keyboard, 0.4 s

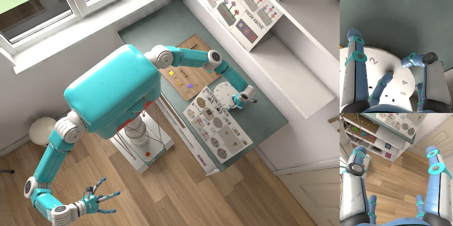R -260 1112 -17, 65 66 37, 34 18 -92, 126, tips 0 -73 123, 72 0 123, 0 72 123, -72 0 123. L 464 1478 557, -5 100 4, 58 6 -81, 25, tips 0 20 112, 81 0 120, 0 -19 111, -75 0 122. Base. Camera 2346, 1 95 32, 100 -1 0

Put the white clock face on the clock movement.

L> a1 f3 s1 x15
